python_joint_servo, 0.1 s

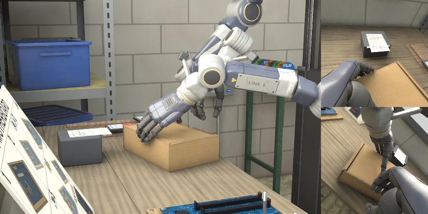R joints 10 43 -77 110 7 -106 73, 404 18 932, 0 0 -100, 100 -3 0, 30, tips 15 24 124, 21 69 125, 4 69 125, -13 70 122, -27 71 110. L joints 27 45 -61 76 60 -59 35, 556 -6 913, -25 -63 -74, -97 17 18, 96, tips 15 12 123, 21 -106 124, 4 -107 125, -12 -107 122, -27 -103 103. Torso joints 612. Base. Camera 1116 977 1186, -49 -85 -19, -87 50 -1
right.servo_j([0.179, 0.748, -1.342, 1.913, 0.128, -1.844, 1.270])
right.gripper.move(0.030)
right.move_thumb(0.015, 0.024, 0.124)
right.move_index(0.021, 0.069, 0.125)
right.move_middle(0.004, 0.069, 0.125)
right.move_ring(-0.013, 0.070, 0.122)
right.move_little(-0.027, 0.071, 0.110)
left.servo_j([0.479, 0.779, -1.056, 1.333, 1.044, -1.027, 0.611])
left.gripper.move(0.096)
left.move_thumb(0.015, 0.012, 0.123)
left.move_index(0.021, -0.106, 0.124)
left.move_middle(0.004, -0.107, 0.125)
left.move_ring(-0.012, -0.107, 0.122)
left.move_little(-0.027, -0.103, 0.103)
torso.move(0.612)
base.move(0.000, 0.000, 0.000)

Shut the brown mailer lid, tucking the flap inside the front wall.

right.servo_j([0.220, 0.747, -1.370, 1.937, 0.115, -1.828, 1.259])
right.gripper.move(0.031)
left.servo_j([0.493, 0.774, -1.056, 1.373, 1.015, -1.023, 0.634])
left.move_middle(0.005, -0.106, 0.126)
left.move_little(-0.028, -0.105, 0.102)
